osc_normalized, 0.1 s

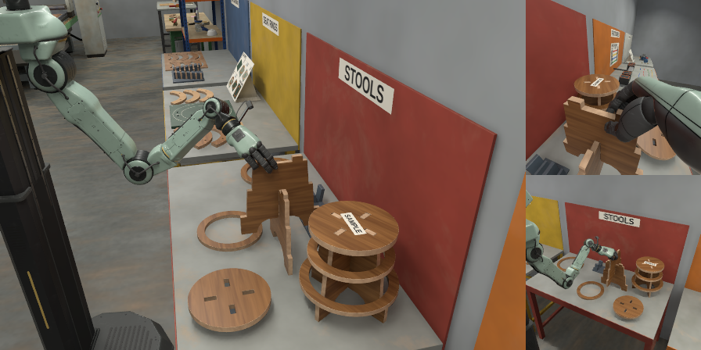R 738 -124 347, 57 -6 -82, 15 -97 17, 9, tips 20 41 148, 31 71 149, 9 69 149, -14 52 67. Base. Camera 636 -1380 976, 6 88 -46, 100 -7 -2

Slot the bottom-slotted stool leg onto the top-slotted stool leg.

[-0.001, 0.002, -0.062, 0.000, 0.000, 0.000, 1.00, 0.000, 0.000, 0.000, 0.000, 0.000, 0.000, 0.000, 0.000, 0.000, 0.000, 0.000, 0.000, 0.000, 0.000, 0.000]
